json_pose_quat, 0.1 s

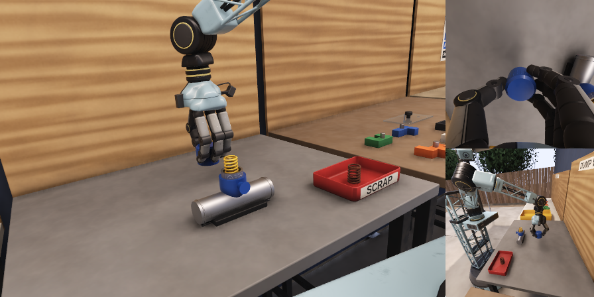R 756 -13 92, 1 -1 -100, -98 -18 -1, 50, tips 0 -36 175, 30 22 177, 0 37 178, -30 20 177. Camera 28 210 329, 90 -33 -30, -37 -93 -9
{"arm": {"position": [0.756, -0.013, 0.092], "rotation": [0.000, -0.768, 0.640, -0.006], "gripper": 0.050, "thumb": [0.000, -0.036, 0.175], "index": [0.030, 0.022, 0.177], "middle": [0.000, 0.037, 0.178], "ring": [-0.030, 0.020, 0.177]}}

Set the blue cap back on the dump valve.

{"arm": {"position": [0.748, -0.014, 0.142], "rotation": [0.000, -0.790, 0.613, -0.005], "gripper": 0.035, "thumb": [0.000, -0.006, 0.165], "index": [0.030, 0.007, 0.172], "middle": [0.000, 0.016, 0.173], "ring": [-0.030, 0.009, 0.173]}}
